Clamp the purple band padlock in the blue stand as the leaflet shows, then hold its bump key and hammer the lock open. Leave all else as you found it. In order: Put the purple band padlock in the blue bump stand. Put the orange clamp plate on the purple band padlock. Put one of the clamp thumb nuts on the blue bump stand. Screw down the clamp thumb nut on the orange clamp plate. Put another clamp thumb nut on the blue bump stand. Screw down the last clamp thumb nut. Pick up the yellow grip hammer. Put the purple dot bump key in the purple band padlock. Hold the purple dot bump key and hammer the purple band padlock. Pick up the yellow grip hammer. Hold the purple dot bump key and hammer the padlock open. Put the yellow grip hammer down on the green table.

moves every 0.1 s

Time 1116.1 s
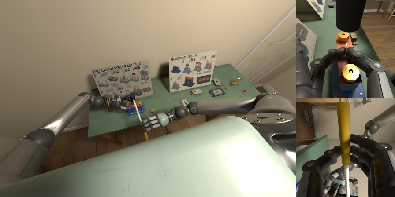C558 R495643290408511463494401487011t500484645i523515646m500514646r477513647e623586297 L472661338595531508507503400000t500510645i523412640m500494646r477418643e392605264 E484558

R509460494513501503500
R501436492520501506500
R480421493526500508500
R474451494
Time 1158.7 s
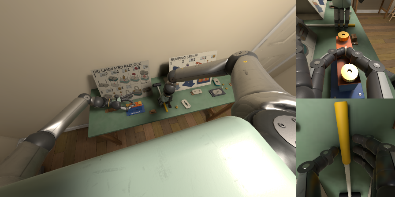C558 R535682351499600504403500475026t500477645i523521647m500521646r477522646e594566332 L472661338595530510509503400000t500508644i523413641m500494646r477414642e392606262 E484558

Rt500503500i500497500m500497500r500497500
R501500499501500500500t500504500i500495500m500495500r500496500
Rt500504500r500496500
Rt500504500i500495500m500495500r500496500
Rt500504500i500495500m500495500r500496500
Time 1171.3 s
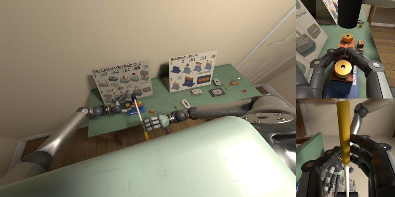C558 R496644291405499469504400491012t500484644i523515646m500514647r477513646e621588297 L471661337593519532533502405000t500509646i523397629m500492647r477398629e391614245 E484558

Lt500480488i500506505m500530480r500506505
Lt500479487i500507506m500531479r500506505
Lt500479488i500508506m500531480r500506505
Li500505504r500506505
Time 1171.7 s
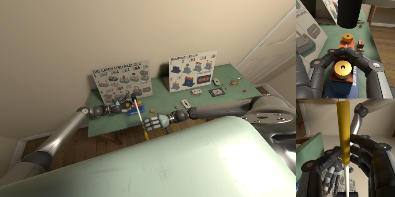C558 R496644291405499469504400491012t500484644i523515646m500514647r477513646e621588297 L471661337593519532533502405000t500507644i523406637m500494646r477404635e391614244 E484558

Li500504503r500507505
Li500504503r500506504
Li500502501
Lr500504502
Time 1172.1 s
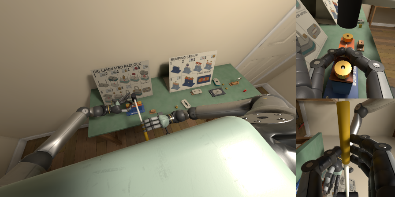C558 R496644291405499469504400491012t500484644i523515646m500514647r477513646e621588297 L471661337593519532533502405000t500507644i523411640m500494646r477411640e391614245 E484558

hold
Li500498499r500504502
Lr500505502
hold
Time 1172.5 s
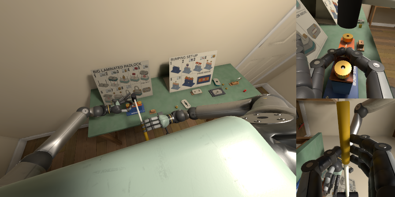C558 R496644291405499469504400491012t500484644i523515646m500514647r477513646e621588297 L471661337593519532533502405000t500507644i523413642m500494646r477416642e391614245 E484558

Lr500505502
hold
L499499500500505500500
L499499501500509500500
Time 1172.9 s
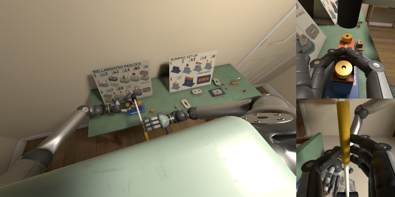C558 R496644291405499469504401491012t500484644i523515646m500514647r477513646e621588297 L471661337594519528528502404000t500507644i523412641m500494646r477421644e391614247 E484558

hold
L499499500500502501500
hold
Rt500520491i500485494r500491497
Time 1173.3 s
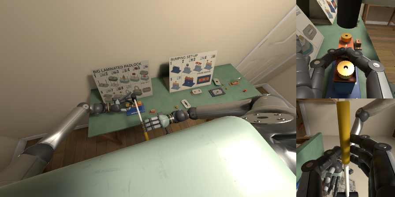C558 R496644291405499469504401491012t500484644i523515646m500514647r477513646e621588297 L471661337595519524524502403000t500507644i523412641m500494646r477421644e391612251 E484558

hold
L500500500500503500500
L500499500500505500500
L499499500500504500500
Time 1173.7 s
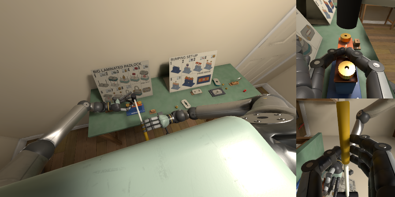C558 R496644291405499469504400491012t500484644i523514646m500514647r477513646e621588297 L471661337596519520520502402000t500507644i523412641m500494646r477421644e392610255 E484558

hold
hold
R496505498499499501500
R493511497496499501500
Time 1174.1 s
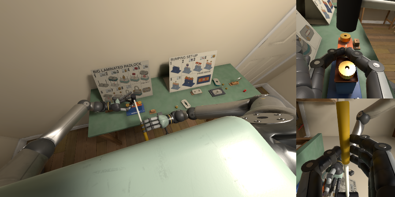C558 R495646291405498468505400493012t500484645i523514646m500514647r477513646e620590297 L471661338596519519519502402000t500507644i523412641m500494646r477421644e392610256 E484558

R494513498496500500500
R498510500497500499500
R500505500
hold
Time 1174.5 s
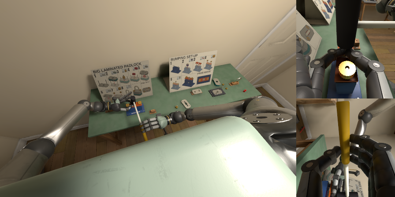C558 R494649291405497468504400497012t500484645i523514646m500514646r477513646e618593297 L471661337596519519519502402000t500507644i523412641m500494646r477421644e392610256 E484558

hold
hold
R500487497505500499500
R500477496509500499500
R500482497
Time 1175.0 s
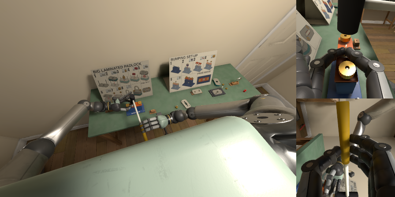C558 R494644290405500468503401490012t500484645i523514646m500513646r477513646e620590297 L471661337596519519519502402000t500507644i523412641m500494646r477421644e392610256 E484558

R500494498503500500500
hold
hold
R500481496506500502500
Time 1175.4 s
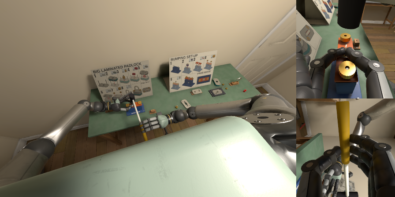C558 R494643289405501468503401488012t500484645i523514646m500513646r477513646e621588297 L471661337596519519519502402000t500507644i523412641m500494646r477421644e392610256 E484558

R500463492512501504500
R499457494515501505500
R499462497513500505500
R499475500509500503500
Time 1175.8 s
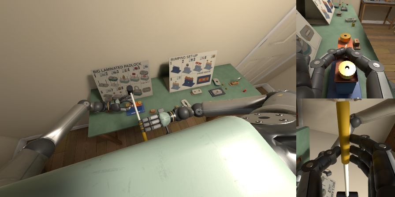C558 R494626288405501469509405470012t500484645i523514646m500513646r477513646e626580296 L471661338596519519519502402000t500507644i523412641m500494646r477421644e392610256 E484558

R500498500501500500500
R499544503485500495500
R499588506471500491500e469547507
R499588505472500491500
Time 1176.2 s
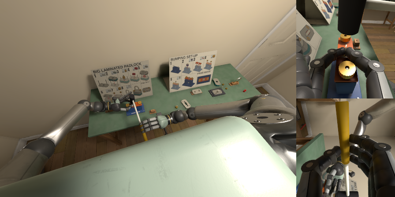C558 R494650290405501468500400497012t500483645i523514646m500513646r477513646e620590297 L471661338596519519519502402000t500507644i523412641m500494646r477421644e392610256 E484558

R499508499498500499500
R501430492523500507500t500521490i500490495r500488495
R502436491521500506500i500488495r500491496
R501498495501500500500
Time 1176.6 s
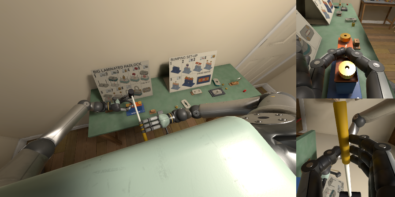C558 R494635288405501469506402480012t500483645i523513646m500513646r477513646e624584297 L471661338596519519519502402000t500507644i523412641m500494646r477421644e392610256 E484558

R500533500489500497500
R499522501493500498500
hold
hold
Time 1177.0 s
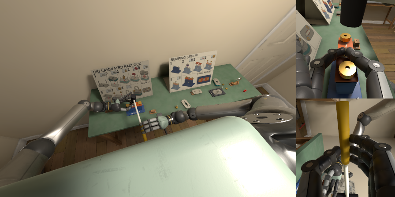C558 R494643288405501469503401489012t500483645i523514646m500513646r477512646e621589296 L471661337596519519519502402000t500507644i523412641m500494646r477421644e392610256 E484558

hold
hold
R498481498507499500500
R497462496513498500500
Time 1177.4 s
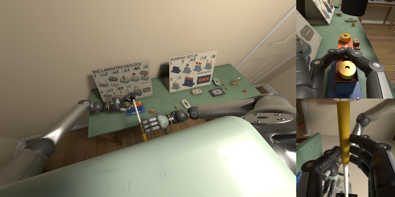C558 R494638288405503468503402483012t500483645i523514646m500513646r477513646e622587296 L471661337596519519519502402000t500507644i523412641m500494646r477421644e392610256 E484558

R497456497515498502500i500486494r500493497
R499461498514499503500
R499475499509499503500
R499498500501500501500e499498504
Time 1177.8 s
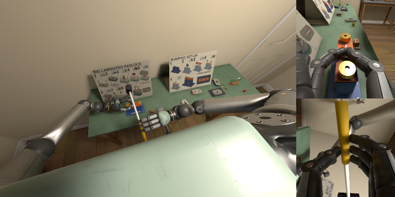C558 R493625288406505467506406468012t500483645i523514646m500513646r477513646e627578296 L471661338596519519519502402000t500507644i523412641m500494646r477421644e392610256 E484558

R499543503486500496500
R499585507472500491500
R499588506471500490500
R500516499495500498500
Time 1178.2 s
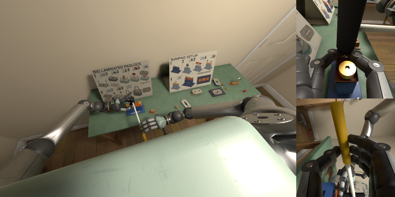C558 R493654290406504465496400500012t500483645i523511645m500513646r477516646e617593298 L471661337596519519519502402000t500507644i523412641m500494646r477421644e392610256 E484558

R501436492521500507500t500522489i500490496r500489496
R502430490523500507500
R501491494503500500500i500487495r500493498e503493502
R500531500490500496500
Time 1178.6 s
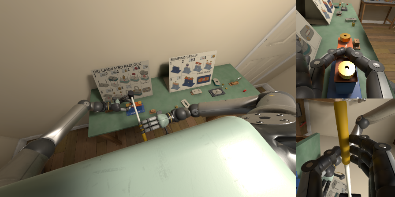C558 R493639288406505466500401484011t500483645i523514646m500513646r477513646e623584298 L471661338596519519519502402000t500507644i523412641m500494646r477421644e392610257 E484558

R499526501492500498500
hold
hold
hold
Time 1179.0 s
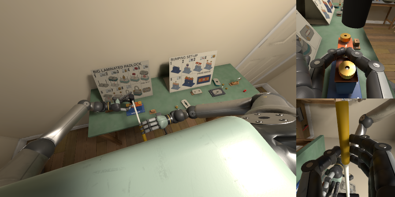C558 R493643288406504466500401488011t500484645i523514646m500513646r477513646e621587298 L471661338596519519519502402000t500507644i523412641m500494646r477421644e392610256 E484558

R502481499506500501500
R503464499512501503500
R502456498514501504500
R500461498513500504500
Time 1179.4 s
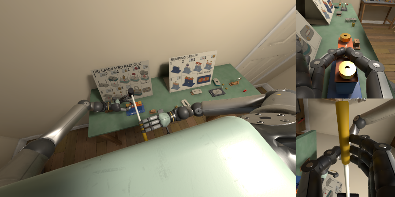C558 R494629288406506468503404473011t500484645i523514646m500513646r477513646e626580297 L471661338596519519519502402000t500507644i523412641m500494646r477421644e392610256 E484558

R499474499509500503500
R499498500501500501500
R499543503486500496500
R499584506473500491500e470546510
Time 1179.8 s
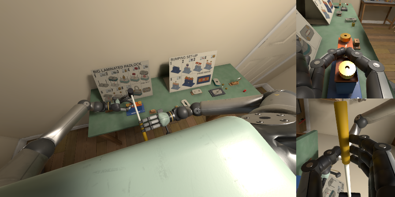C558 R494638289406506467500402483011t500484645i523514646m500513646r477513646e625581297 L471661338596519519519502402000t500507644i523412641m500494646r477421644e392610256 E484558

R499592506470500490500e464550508
R499526500491500497500
R500441493519500506500i500491496r500487495
R502422490526500507500
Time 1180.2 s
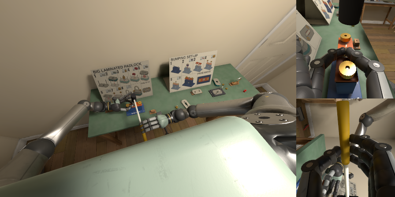C558 R494638289406505467500401484012t500484644i523514646m500513646r477513646e622587298 L471661337596519519519502402000t500507644i523412641m500494646r477421644e392610255 E484558

R502479493508500502500i500486495r500493497
R500528499491500497500
R499529501490500497500i500488496r500490497 Lm500532479r500501501
hold
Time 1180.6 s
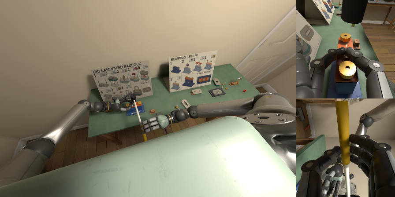C558 R494643288406506467498401489012t500484644i523514646m500513646r477513646e622587297 L471661337596519519519502402000t500507644i523412641m500494646r477421645e392610256 E484558

R500500498
hold
hold
L500500500500506500500
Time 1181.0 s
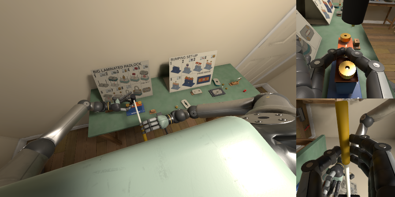C558 R494643288406506467498401489012t500484644i523514646m500513646r477513646e622587297 L471661338596519518518502402000t500507644i523412641m500494646r477422645e392610256 E484558

L500499501500511500500
L500499502500508500500
hold
L499499500
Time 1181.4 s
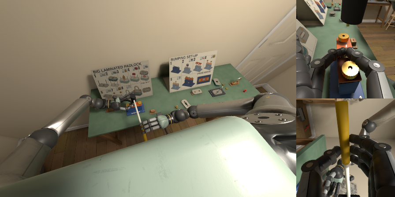C558 R494643288406506467498401489012t500484644i523514646m500513646r477513646e622587297 L471661338598519509509502400000t500508644i523412641m500495646r477422645e394606265 E484558

hold
L499499500500501500500
L500500501500505500500
L500499502500509500500
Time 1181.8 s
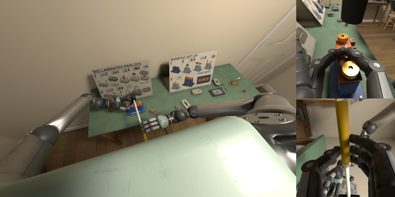C558 R494643288406506467498401489012t500484644i523514646m500513646r477513646e622587298 L472661338598519505505502400000t500508644i523412641m500495646r477422645e395604269 E484558

L499499502500507500500
hold
Lm500529481
hold
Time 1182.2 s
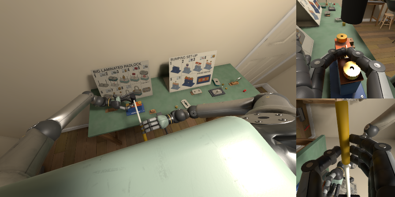C558 R494643288406506467498401489012t500484644i523514646m500513646r477513646e622587298 L471661339598519502502502400000t500509645i523412641m500495645r477422645e397602274 E484558

L499499500501501501500
L499499499501497504500
L499499498500494508500
L499497499500496512500
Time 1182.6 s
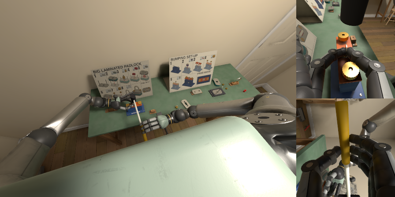C558 R494643288406506467498401489012t500484644i523514646m500513646r477513646e622587298 L471661338596527509508502400000t500509645i523412641m500495645r477422645e394605266 E484558

L500497499500499516500
L500497499500500518500
L500497499501500518500
L500497499501500512500
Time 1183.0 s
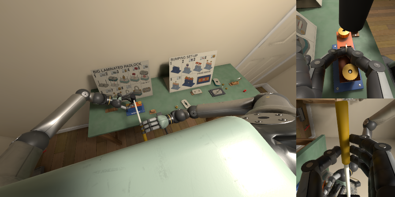C558 R494643288406506467498401489012t500484644i523514646m500513646r477513646e622587297 L471661338586550509508505400000t500509645i523412641m500495645r477422645e389603262 E484558

hold
hold
L499499500500505500500
L499499501500509500500
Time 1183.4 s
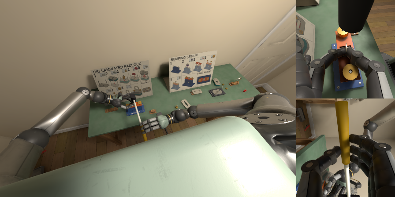C558 R494643288406506467498401489012t500484644i523514646m500513646r477513646e622587297 L472661338586551505503505400000t500509645i523412641m500495645r477422645e389602265 E484558

L499499501500506500500
L499499500500502500500
hold
Lt500477487m500528482
L499499500500501501500
